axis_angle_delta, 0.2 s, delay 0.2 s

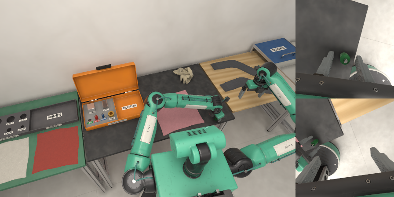R 430 -501 233, -1 0 -100, -10 -100 0, 110. L 431 -349 36, 8 -35 -93, -98 -21 0, 47. Base. Camera -169 224 1142, 60 -10 -79, -17 -98 0

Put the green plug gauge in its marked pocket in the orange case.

right position: 0.0 0.0 0.0
left position: 0.0 0.0 0.1; gripper: 0.0
base: 0.0 0.0 0.0
